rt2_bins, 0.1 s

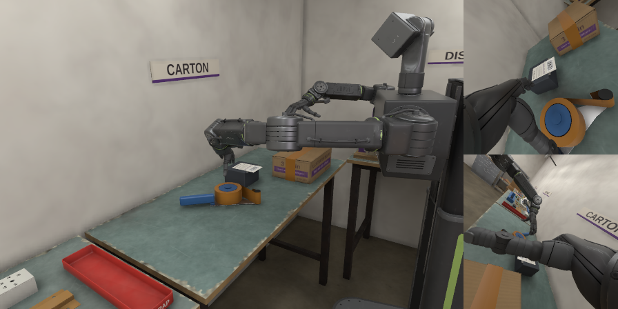R 438 -313 250, 22 26 -94, 61 72 34, 58, tips 96 -9 46, 18 61 105, 3 61 105, -10 61 102, -28 68 92. L 629 39 130, 0 0 -100, -17 99 0, 81, tips 13 31 88, 18 -110 90, 3 -111 91, -11 -111 88, -26 -105 70. Base. Camera 232 1028 531, 34 -89 -30, -94 -35 -4

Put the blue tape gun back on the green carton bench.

0 128 128 128 128 128 128 72 128 128 128 128 128 128 128 128 128 128 128 128 128 128 128 128 128 117 128 128 128 0 128 128 128 128 128 128 128 128 128 128 128 128 128 128 128 128 128 128
